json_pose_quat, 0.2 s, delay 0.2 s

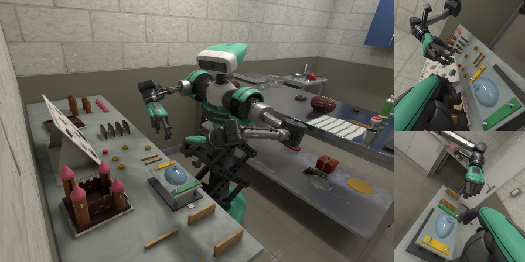R 511 153 204, 4 21 -98, 4 98 21, 83, tips 15 -1 125, 24 95 125, 6 99 125, -10 40 66, -22 40 59. L 519 367 187, 39 -13 -91, -4 99 -16, 16, tips 17 -26 107, 17 -69 108, 6 -44 74, -10 -40 66, -21 -39 60. Base. Camera 920 924 658, -55 -71 -45, -81 58 7
{"right": {"position": [0.511, 0.153, 0.204], "rotation": [0.018, 0.023, 0.994, 0.106], "gripper": 0.083, "thumb": [0.015, -0.001, 0.125], "index": [0.024, 0.095, 0.125], "middle": [0.006, 0.099, 0.125], "ring": [-0.010, 0.040, 0.066], "little": [-0.022, 0.040, 0.059]}, "left": {"position": [0.519, 0.367, 0.187], "rotation": [0.199, -0.038, 0.976, -0.077], "gripper": 0.016, "thumb": [0.017, -0.026, 0.107], "index": [0.017, -0.069, 0.108], "middle": [0.006, -0.044, 0.074], "ring": [-0.010, -0.040, 0.066], "little": [-0.021, -0.039, 0.060]}, "base": [0.000, 0.000, 0.000]}

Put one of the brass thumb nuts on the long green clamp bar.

{"right": {"position": [0.500, 0.072, 0.175], "rotation": [0.073, 0.158, 0.976, 0.131], "gripper": 0.053, "thumb": [0.015, 0.012, 0.125], "index": [0.024, 0.080, 0.125], "middle": [0.006, 0.080, 0.125], "little": [-0.021, 0.040, 0.059]}, "left": {"position": [0.519, 0.366, 0.187], "rotation": [0.199, -0.038, 0.976, -0.076], "thumb": [0.017, -0.025, 0.107], "little": [-0.021, -0.039, 0.059]}}
